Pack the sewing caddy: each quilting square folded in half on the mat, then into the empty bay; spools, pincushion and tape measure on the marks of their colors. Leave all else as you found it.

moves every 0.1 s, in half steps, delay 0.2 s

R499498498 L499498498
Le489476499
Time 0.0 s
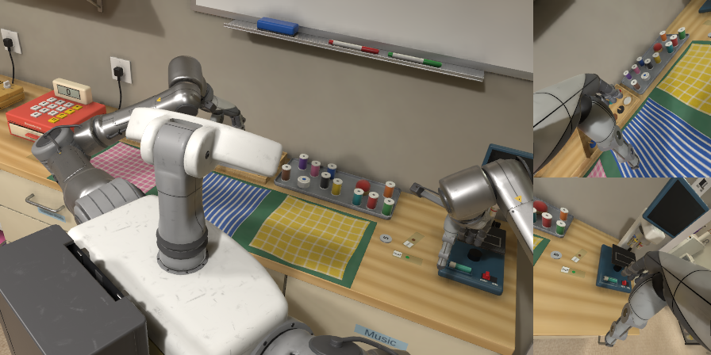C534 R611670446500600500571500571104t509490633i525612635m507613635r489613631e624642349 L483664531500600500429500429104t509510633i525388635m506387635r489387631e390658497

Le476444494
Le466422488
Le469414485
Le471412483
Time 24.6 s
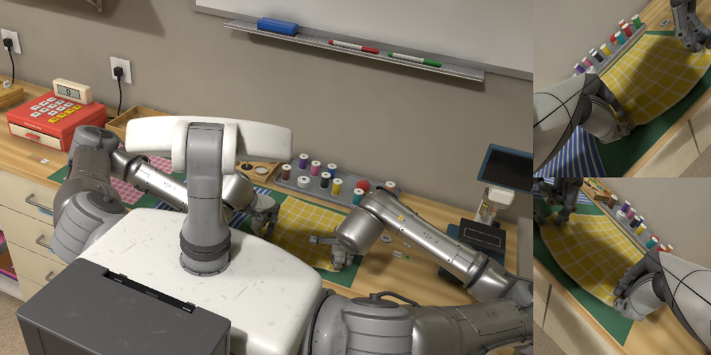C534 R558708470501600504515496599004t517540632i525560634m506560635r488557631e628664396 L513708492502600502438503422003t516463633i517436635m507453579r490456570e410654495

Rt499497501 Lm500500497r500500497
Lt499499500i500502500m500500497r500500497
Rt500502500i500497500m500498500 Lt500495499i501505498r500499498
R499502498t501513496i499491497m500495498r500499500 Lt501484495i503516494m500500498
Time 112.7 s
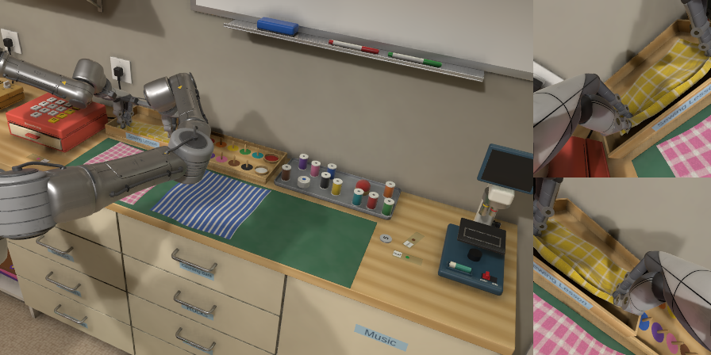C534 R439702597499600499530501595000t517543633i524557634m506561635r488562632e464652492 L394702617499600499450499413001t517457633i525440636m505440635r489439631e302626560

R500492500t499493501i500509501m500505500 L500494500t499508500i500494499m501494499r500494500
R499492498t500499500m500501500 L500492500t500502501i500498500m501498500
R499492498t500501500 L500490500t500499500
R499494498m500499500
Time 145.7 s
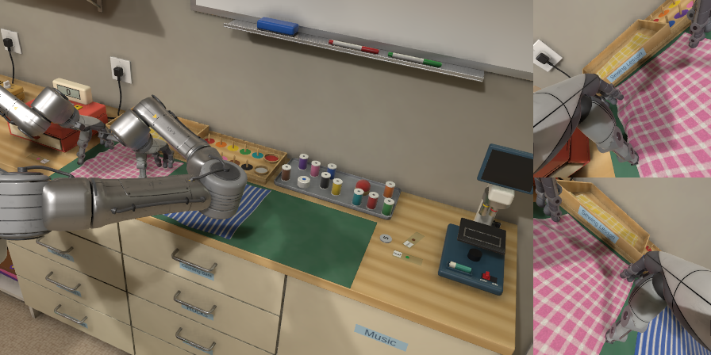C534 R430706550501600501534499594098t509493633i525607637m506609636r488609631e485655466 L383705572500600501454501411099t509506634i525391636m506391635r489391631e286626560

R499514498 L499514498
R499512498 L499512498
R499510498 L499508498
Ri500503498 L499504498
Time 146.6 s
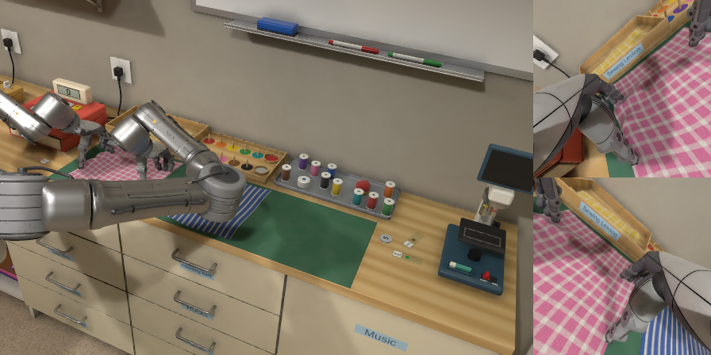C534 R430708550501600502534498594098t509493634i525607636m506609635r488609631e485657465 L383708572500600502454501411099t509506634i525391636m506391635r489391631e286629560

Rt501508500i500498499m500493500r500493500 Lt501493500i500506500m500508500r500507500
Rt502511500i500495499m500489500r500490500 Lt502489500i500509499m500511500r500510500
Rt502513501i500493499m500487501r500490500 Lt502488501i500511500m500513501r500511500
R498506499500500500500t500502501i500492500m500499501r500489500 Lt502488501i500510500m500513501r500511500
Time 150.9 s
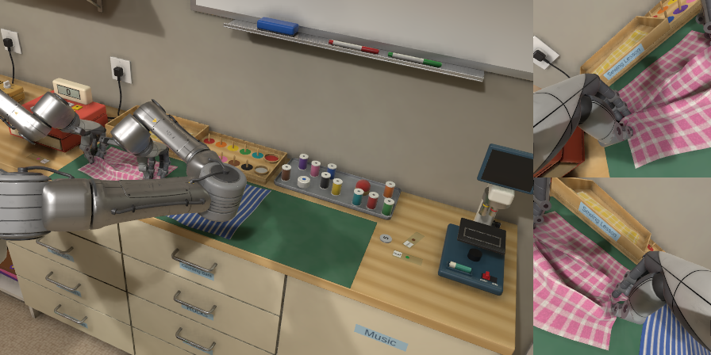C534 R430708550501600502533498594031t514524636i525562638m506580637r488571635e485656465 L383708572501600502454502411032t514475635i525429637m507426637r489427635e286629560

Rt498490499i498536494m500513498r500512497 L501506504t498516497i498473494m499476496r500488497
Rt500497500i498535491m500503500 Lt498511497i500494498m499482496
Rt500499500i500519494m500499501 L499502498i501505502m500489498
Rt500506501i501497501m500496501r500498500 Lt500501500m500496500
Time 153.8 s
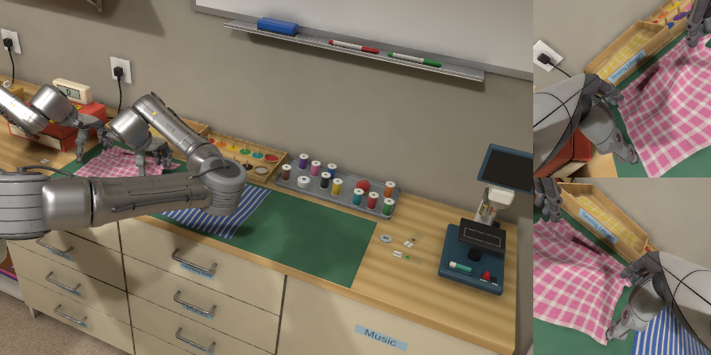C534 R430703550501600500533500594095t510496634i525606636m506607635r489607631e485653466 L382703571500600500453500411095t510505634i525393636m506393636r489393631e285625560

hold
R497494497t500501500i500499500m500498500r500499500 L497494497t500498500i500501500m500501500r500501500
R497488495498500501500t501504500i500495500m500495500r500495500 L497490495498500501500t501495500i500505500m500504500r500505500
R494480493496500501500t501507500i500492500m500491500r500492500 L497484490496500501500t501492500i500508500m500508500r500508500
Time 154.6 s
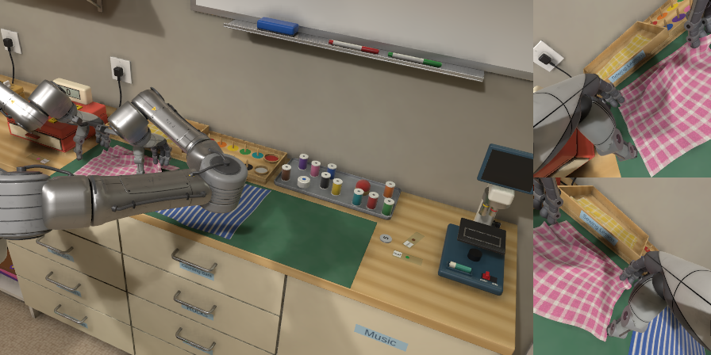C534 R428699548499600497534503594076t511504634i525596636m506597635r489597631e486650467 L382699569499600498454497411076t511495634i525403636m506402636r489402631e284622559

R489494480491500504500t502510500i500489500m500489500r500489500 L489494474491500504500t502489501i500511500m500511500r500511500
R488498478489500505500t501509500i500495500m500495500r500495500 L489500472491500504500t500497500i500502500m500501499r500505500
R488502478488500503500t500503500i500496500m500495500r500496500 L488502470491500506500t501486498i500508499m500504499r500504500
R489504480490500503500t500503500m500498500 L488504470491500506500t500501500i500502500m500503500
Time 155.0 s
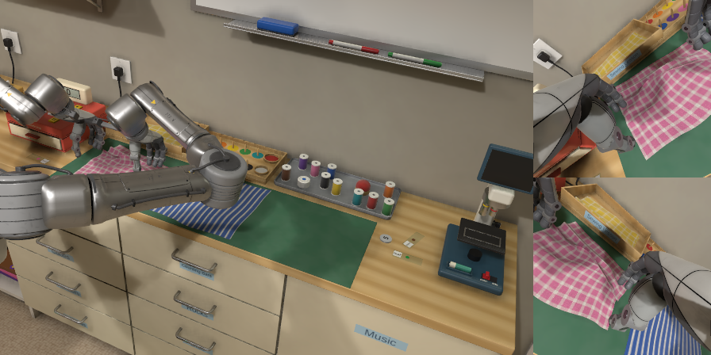C534 R426697543496599489533511594048t513518634i525582636m506583635r489583631e485649467 L379697563495599490454489412049t513481635i525417636m506416636r489417631e284619559

R489504480491500504500i500496500 L488504470491500504500t500499500e504492499
R491506480492500502500t500508499i500494499m500497499 L488506470493500504500t500493499i500505500m500503500
R490508478494500502500t500500499i500500499m501500500 L488506470493500504500t500501500i501500500m500501500
R488510478494500502500t500499500i500502500m500501500 L489508472t500501500i500499500
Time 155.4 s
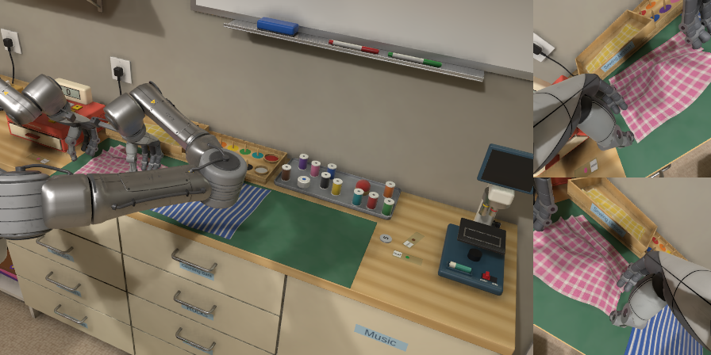C534 R424698540494598483533518593044t514520634i525580636m506581635r489581631e485650468 L377698557492599485454483413044t514479634i525419636m506419636r489418632e284618559

R489512480m500501501 L489510474
R489514482 L492516475498500501500
R490516484 L494518479t500501500
R493516489 L496516485
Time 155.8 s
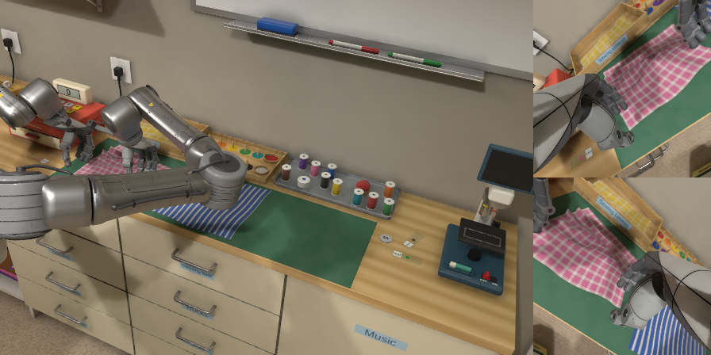C534 R422700535493598480533521592044t514521634i525580635m506581635r489581631e485651467 L375700552491598482455480413043t514478634i525420636m506420635r489418632e284620559

R494510493 L497512490
R497504495
hold
hold
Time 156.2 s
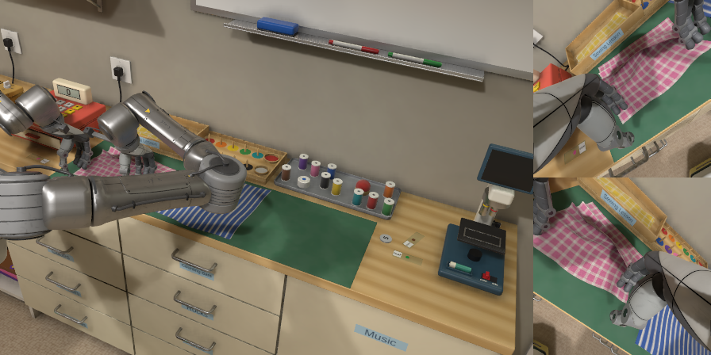C534 R420703534493598480533521592044t514520634i525581636m506581636r489581631e485653467 L374703549491598482455479413043t514479634i525419636m506420635r489418632e285622559

hold
R499502498 L498502499
R499504498 L498504499
R498508499 L499508498
R498510501 L499512498
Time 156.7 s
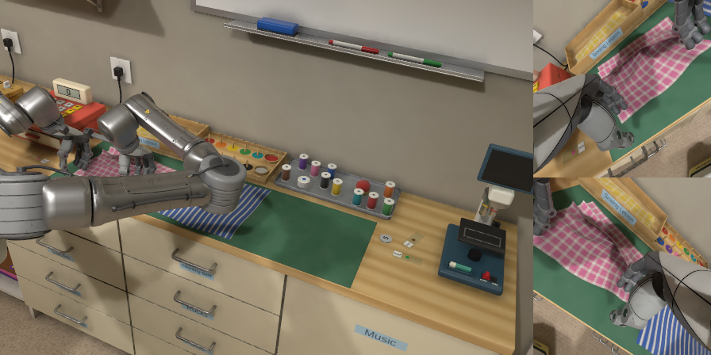C534 R420704533493598480533521592044t514520634i525581636m506581636r489581631e485653467 L374704549491598481455479413043t514479634i525419636m506420635r489418632e284622559

R500510500 L499510498
R499508498 L499506498
hold
hold
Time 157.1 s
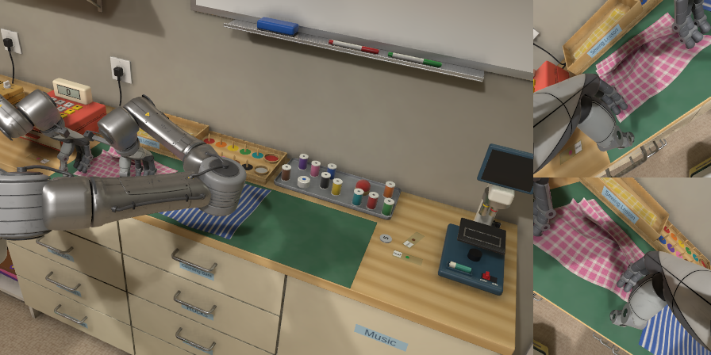C534 R420706534493598480533521592044t514520634i525581636m506581636r489581631e485654467 L374706549491598481455479413043t514479634i525419636m506420635r489418632e285624560

R497500495 L497500497
R495500489 L496500493
R494500483 L495500489
R493500479i501498500 L492500486
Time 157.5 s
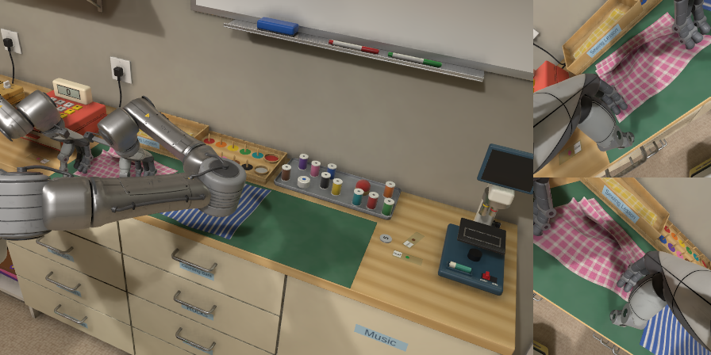C534 R420706533493598481533520592044t514520634i524582636m506581636r489581631e485654467 L374706549491598482455479413044t514479634i525419636m506420635r489418632e285624560

R492500477 L492500484i500502500e502496499
R492500475 L492500484
R492500475 L492500484
R491500473i499497499 L492500484i500502500
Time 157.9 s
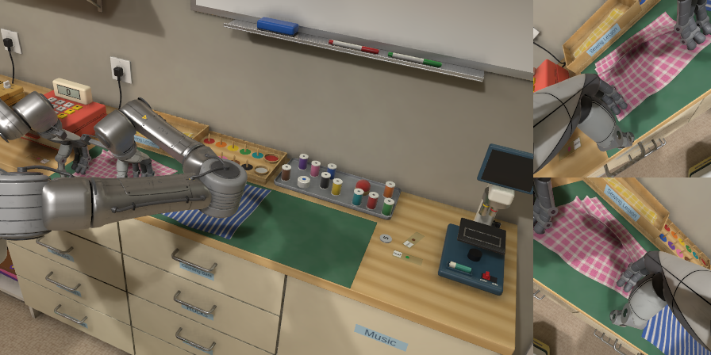C534 R419706529493598481533520592045t514520634i526582636m506581636r489581631e486654465 L373706546491598482455480413044t514479634i525418636m506420635r489418632e284624560

R491500473 L492500484
R490500476i499497499 L492500484i500502499
R490498478i500499500e501510496 L492500486i500502499
R493498479i500501500m500500499 L493500487
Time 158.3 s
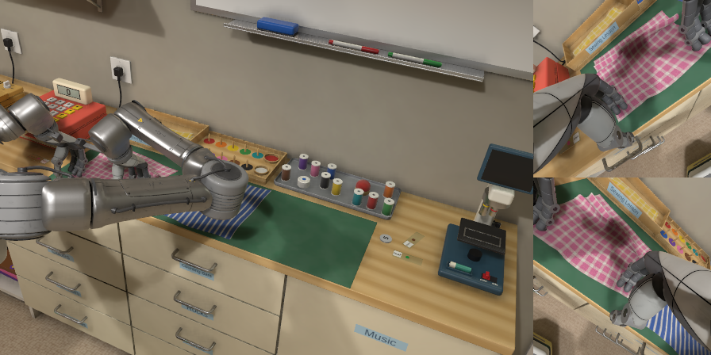C534 R417706524493598481533520592044t514520634i525580635m506581636r489581631e486654464 L371706543491598482455480413044t514479634i525419636m506420635r489418632e284624560

R494500485 L495498489
R495500489i500501501 L496498491i500499501
Lm501500500
hold
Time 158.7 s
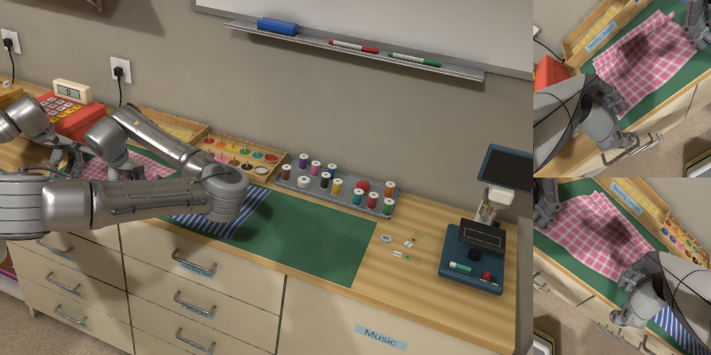C534 R416707520493598481533521592044t514520634i525580635m506581635r489581631e486656463 L370706540491598481455479413043t514479634i525421635m506419635r489418632e284624560

Li500499500
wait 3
R499490498i500501499 L499492498
R500482500 L500482500i500499500
R502472506 L502472506
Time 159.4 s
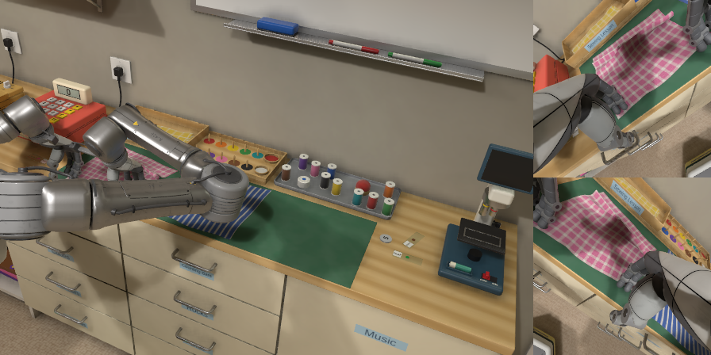C534 R416706520493598480533521592044t514520634i525580636m506581635r489581631e487655463 L370706540491598481455479413043t514479634i525420635m507419635r489418632e284624560

R505466511 L505466511502500499500
R510466522504500499500 L510466522504500499500
R514472531506500498500i500500501 L512472532505500497500
R518480537510500497500 L514480540507500496500e499490498
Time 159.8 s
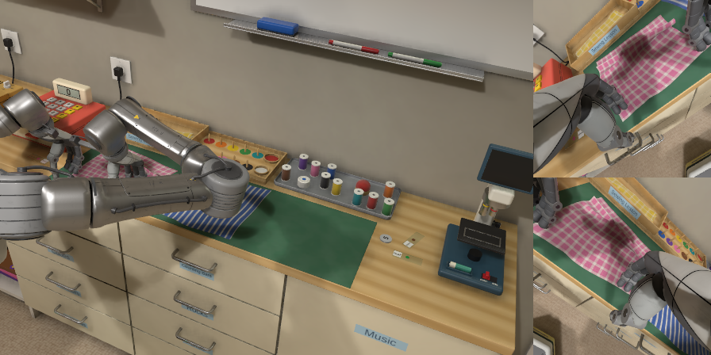C534 R417700523493598481533520592044t514520634i525581635m506581635r489581631e487651465 L371700543491598483455480413044t514479634i525419635m507419635r489418632e283620559

R516486539511500495500 L514488540509500496500e502494499
R516492537509500496500i500499500 L516492537509500496500
R515494535510500497500 L513494534509500496500
R513496526508500498500 L509496527507500496500
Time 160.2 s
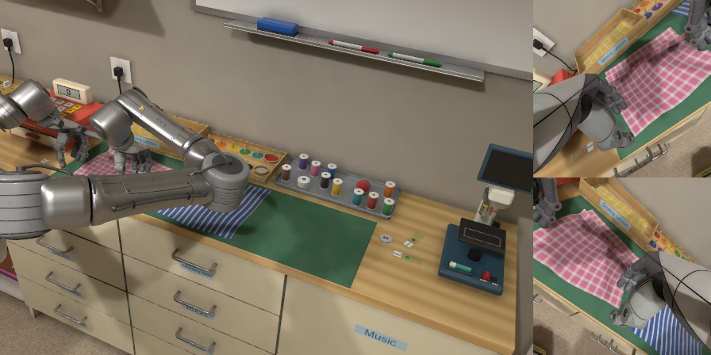C534 R421697532496599487533513593044t514520634i525581636m506581635r489581631e487649465 L375697552494599488454487412044t514479634i525419635m507419635r489418632e283618559

R508498516506500498500 L506498517505500497500
R504498507504500499500 L502498508
R501498502
hold
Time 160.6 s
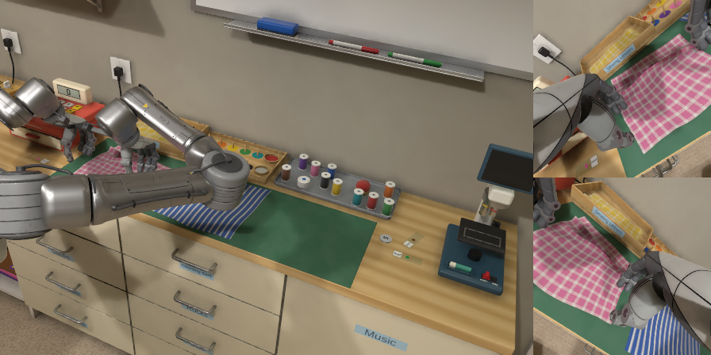C534 R423697537497600491533509594044t514520634i525581636m506581635r489581631e487649465 L377697557496600492454491412044t514479634i525419635m507419635r489418632e283619559

hold
R502500506502500499500t500498500i500502500m500502501r500502500
R506498515504500499500t499495500i500506500m500506501r500506500
R510498524505500497500t499492500i500509500m500509500r500509500
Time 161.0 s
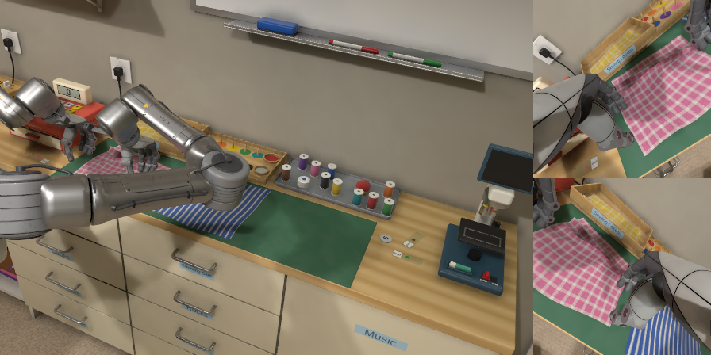C534 R423697537497600492533508594045t514520634i525581636m506581635r489582631e487649465 L377696557496600492454491412044t514479634i525419635m507419635r489418632e283619559

R512498532507500496500
R514498538510502497500
R517498541510504497500m500501500
R519498541510504497500
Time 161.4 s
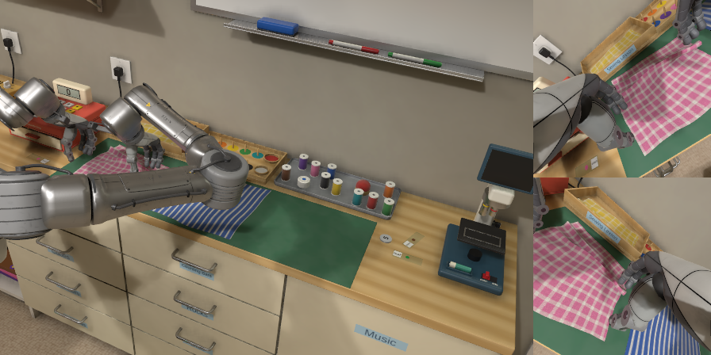C534 R426697545499600497534503594061t512513634i525589636m506590635r489590631e486649467 L377696557496600492454491412044t514479634i525419635m507419635r489418632e283619559

R519500541508504498500
R514512531506506498500e490516511
R511522520504506499500e491524506
R506524509502506499500
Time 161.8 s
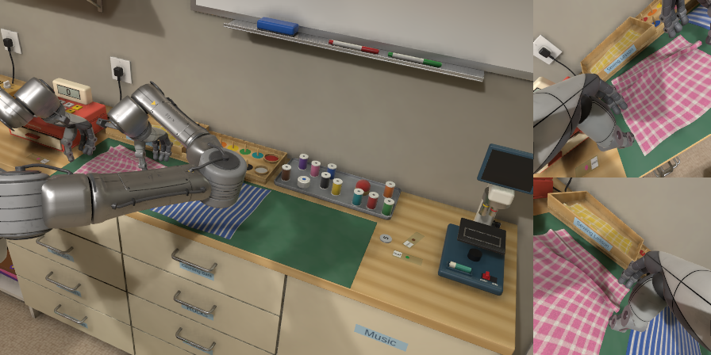C534 R430698553500600502537498593061t512512634i525590636m506590635r489590631e485650469 L377696557496600492454491412044t514479634i525419635m507419635r489418632e283619559

R503518503
R500510500
hold
hold
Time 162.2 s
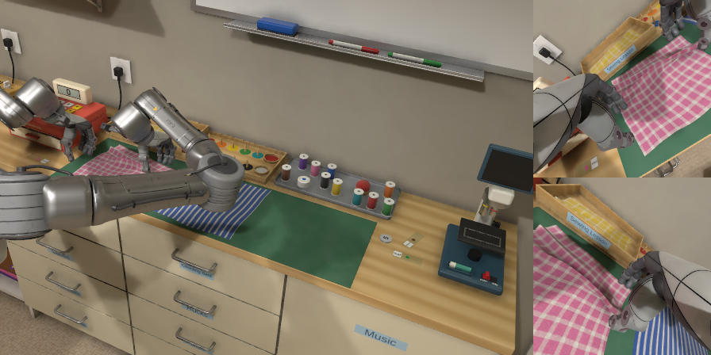C534 R431702555500600502540498592061t512512634i525590636m506590635r489590631e484653469 L377696557496600492454491412044t514479634i525419635m507419635r489418632e283619559

hold
R499502498
R499504498
R498508499
R498512499
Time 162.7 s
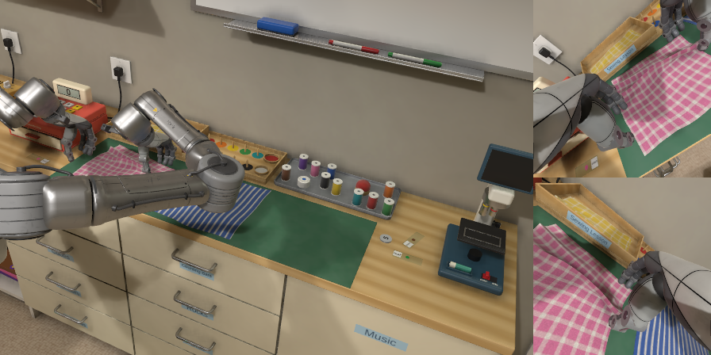C534 R431703555500600502540498592061t512512634i525590636m506590635r489590631e484654469 L377696557496600492454491412044t514479634i525419635m507419635r489418632e283619559

R499514498
R499514498
R499514498
R499514498
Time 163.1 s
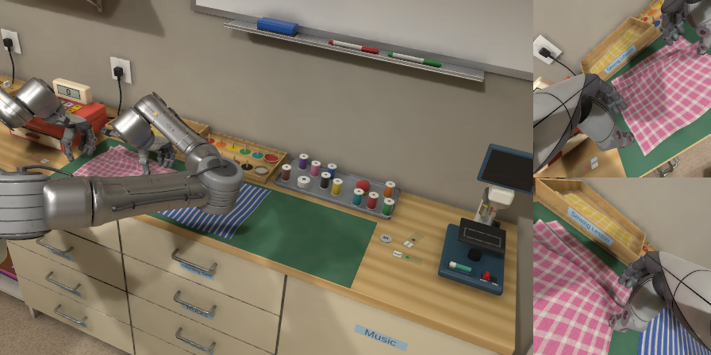C534 R431706555500600502540498592061t512512634i525590636m506590635r489590631e484655469 L377696557496600492454491412044t514479634i525419635m507419635r489418632e283619559

R499512498
R499508498
hold
hold
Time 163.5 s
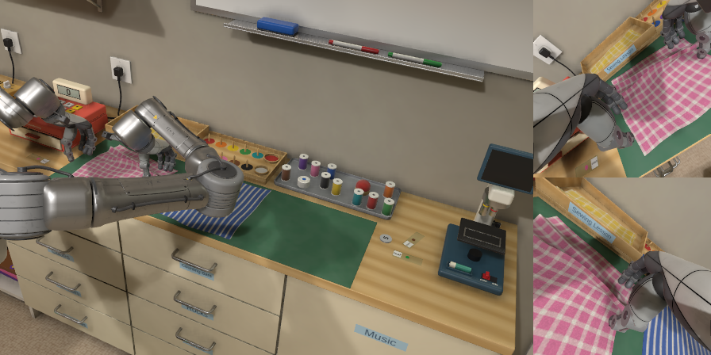C534 R431708555500600502540498592061t512512634i525590636m506590635r489590631e483656468 L377696557496600492454491412044t514479634i525419635m507419635r489418632e283619559

hold
R499498498500500500500
hold
Rt500499500
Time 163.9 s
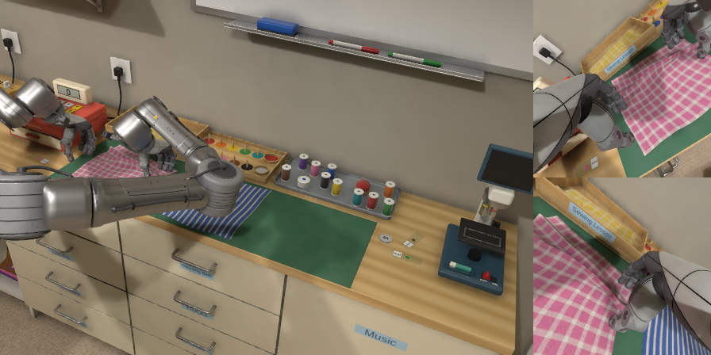C534 R431708555500600501540499592061t512513634i525590636m506590635r489590631e483656469 L377697557496600492454491412044t514479634i525419635m507419635r489418632e283619559

R499498498 L499498498
Rt500499500
R499502498t499495500i500504500m500504500r500504500
R498504499t498490500i500508500m500507500r500507500
R499504496501500498500t498485500i500510500m500510500r500510500
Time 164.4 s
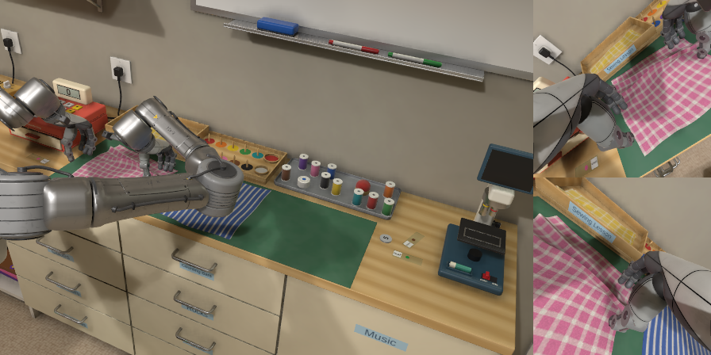C534 R431708555500600502540498592062t512512634i525590636m507591635r489591632e483656468 L377697557496600492454491412044t514479634i525419635m507419635r489418632e283619559

R499504496t497480499i500511500m500511500r500511500
Rt496476497i500511500m500511500r500511500
Rt496475494i500511499m500511500r500510500
Rt497480493i500505500m500509500r500509500
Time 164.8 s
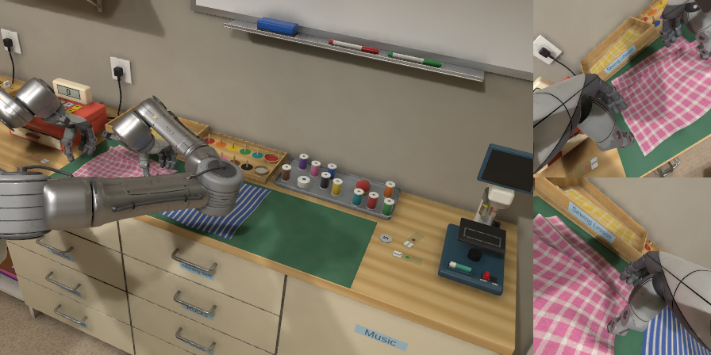C534 R431708555501600502540498592091t510497634i525604636m507604635r489604632e483656469 L377697557496600492454491412044t514479634i525419635m507419635r489418632e283619559

Rt499493497i500504499m500508500
Rt501505503m500508500
Rt501509505m500507500
Ri500501500
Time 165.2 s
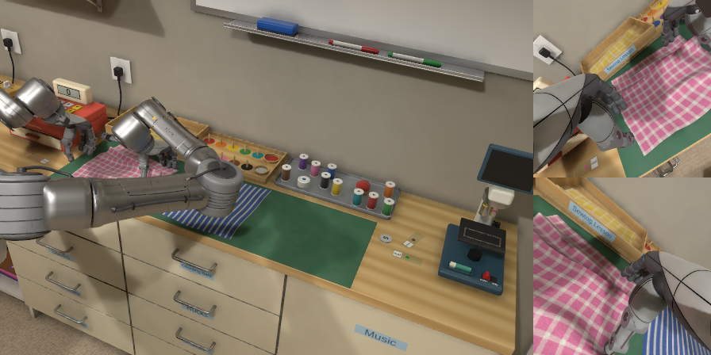C534 R431708555501600503540497592104t508482630i525611635m507611635r489613632e483656468 L377696557496600492454491412044t514479634i525419635m507419635r489418632e283619559

hold
Rt500502501
Rt500503501m500503499
hold
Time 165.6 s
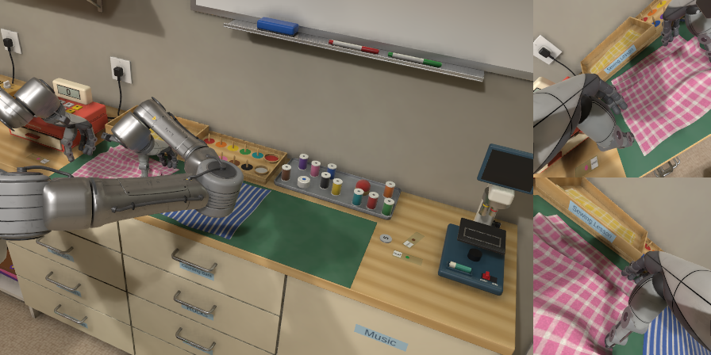C534 R431708555501600503540497592104t509488632i525613635m507614636r489613632e483656468 L377697557496600492454491412044t514479634i525419635m507419635r489418632e283619559

Rt500503501m500501499
hold
Rt501504501m500499500
Rm500498501
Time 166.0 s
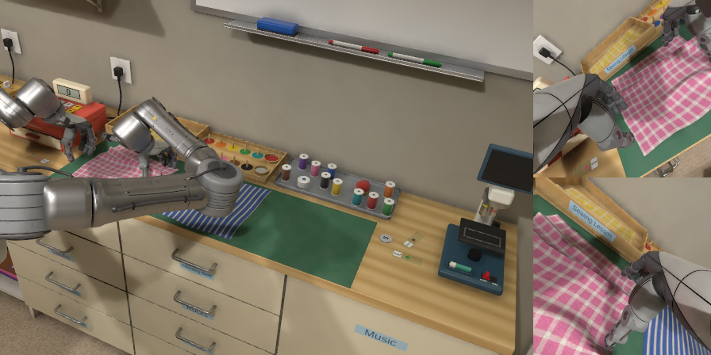C534 R431709555501600502540498592104t509488632i525612635m507616634r489613632e483656468 L377697557496600492454491412044t514479634i525419635m507419635r489418632e283619559

Rm500497501
Rt501504501
Rm500496501
Rt501504501
Rt501505501
Rm500496500
R498498499t500503500
R498492499
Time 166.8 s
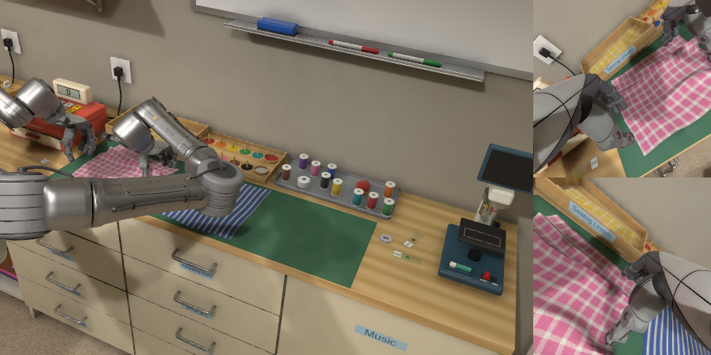C534 R431708555501600502540497592104t509492633i525612635m507614635r489613632e483656468 L377697557496600492454491412044t514479634i525419635m507419635r489418632e283619559

R498480499
R499470498t500499500m500501500
R497468497t499497500m500502500
R497468497t499496500
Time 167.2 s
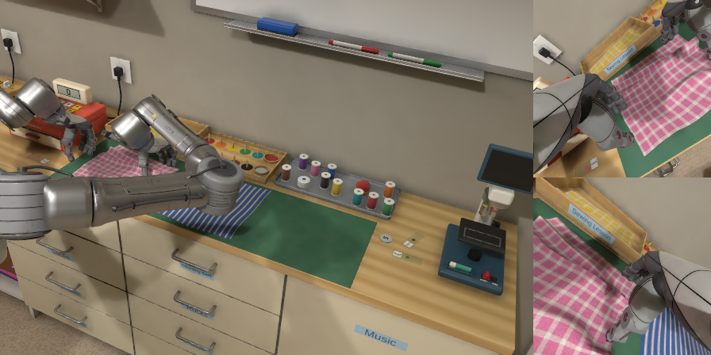C534 R431704555501600502540497592102t509493633i525612635m507611635r489613632e484654469 L377697557496600492454491412044t514479634i525419635m507419635r489418632e283619559

R497472497
R499478498
R498488499
R498494499
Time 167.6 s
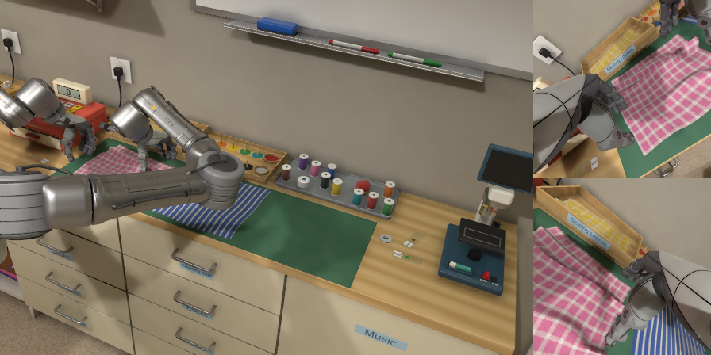C534 R431700555501600502540497592104t509490633i525612635m507612635r489613632e484651469 L377697557496600492454491412044t514479634i525419635m507419635r489418632e283619559

hold
hold
R499498496t500503501i500498501m500499500r500499500 L500498500502500499500
R498498494498500501500t501506501i500495501m500496500r500496500 L503498503
R496498493498498501500t501509501i500492501m500492500r500492500 L504500507502500499500
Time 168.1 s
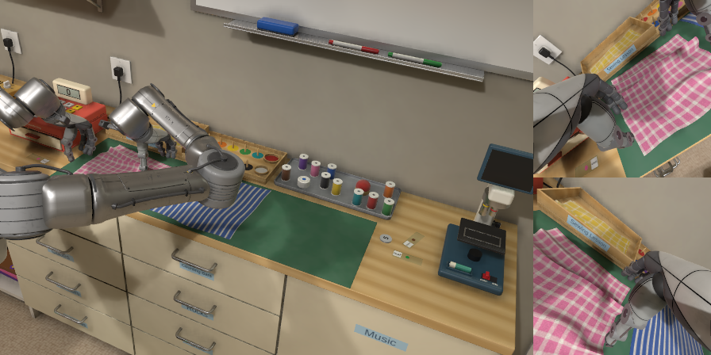C534 R431699554501600502540497592104t509490633i525612635m507612635r489613632e484651469 L377696557496600492454491412044t514479634i525419635m507419635r489418632e283619559

R496498493498498501500t502510500i500491500m500490500r500490500 L504500509503500497500
R496498491497498503500t502510500m500489500r500490500 L504500509503500497500
R495498489497496503500t502509500m500489500r500490500 L505500511503500497500
R495498489498496501500t502509500i500498498m500489500r500489500 L507502513504500499500
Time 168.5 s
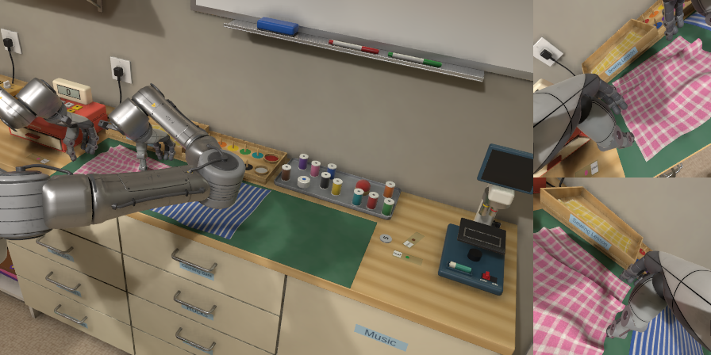C534 R430699553500600500539500592082t511502634i525600637m507602635r489602632e484651469 L378697559497600494454493412044t514479634i525419635m507419635r489418632e283620559

R495498489498496501500t502510500i500494499m500489500r500489500 L507502513504500499500
R495498489t502510500i500491500m500489500r500489500 L507502513
R495498489498498501500t502510500i500490500m500490500r500489500 L505504511503500497500
R495498489t500502500i500489500m500495500r500495500 L505504511
